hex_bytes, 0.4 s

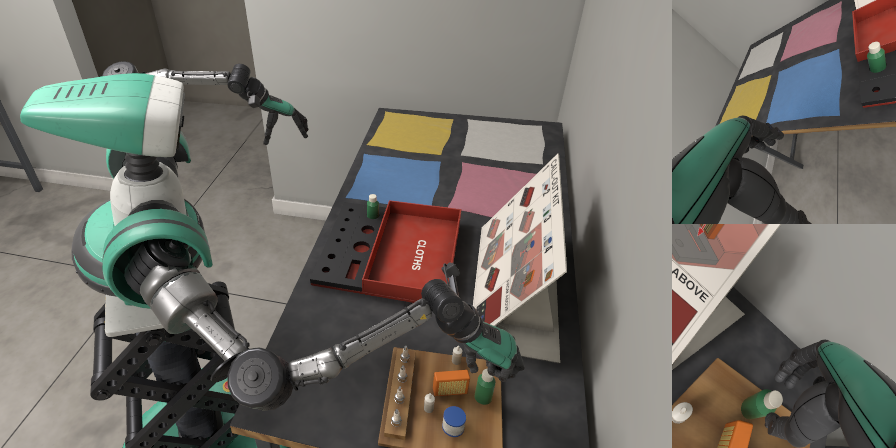R 247 868 619, -1 100 1, 99 1 -14, 37, tips 15 21 124, 24 72 126, 6 73 126, -10 41 66, -21 39 59. L -189 785 1389, 0 100 0, -95 0 -30, 96, tips 15 12 123, 21 -106 124, 4 -106 125, -13 -107 122, -28 -104 102. Base. Camera 975, -3 63 78, 100 5 0

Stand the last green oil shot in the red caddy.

7EA80E8B78008008009DF800800800800800800800800800800800800800800800800800800800800800000800800800800800800800800800800800800800800800800800800
